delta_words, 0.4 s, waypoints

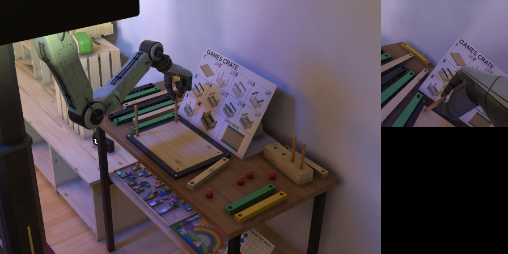R -50 1150 2128, 1 100 0, 81 0 59, 5, tips 19 39 149, 21 72 151, 8 54 85, -14 51 75. Base. Camera 1289, 0 52 85, 100 0 0

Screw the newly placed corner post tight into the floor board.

R right 0 tipaway 0 close 5t486507500i513494500m500500500r500500499 B500500500
